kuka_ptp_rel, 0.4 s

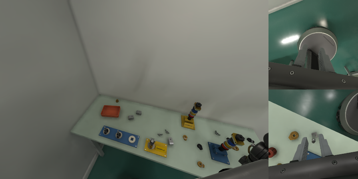R joints 76 102 -128 117 -55 -19 93, 96 -579 75, -22 -4 -97, -14 99 0, 28. L joints -33 16 -17 135 20 -100 -147, 189 260 18, 0 0 -100, 50 -87 0, 30. Torso joints 825. Base. Camera 131 -17 748, 73 -15 -67, -21 -98 0

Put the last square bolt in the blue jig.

R: PTP_REL {A1 -7.35, A2 -6.33, A3 -2.66, A4 -4.42, A5 10.87, A6 0.17, A7 0.05}
R: GRIP(0.1)
L: PTP_REL {A1 -0.18, A2 -0.12, A3 0.07, A4 -0.28, A5 0.21, A6 0.46, A7 -0.34}
SET_torso({t1 1.9})
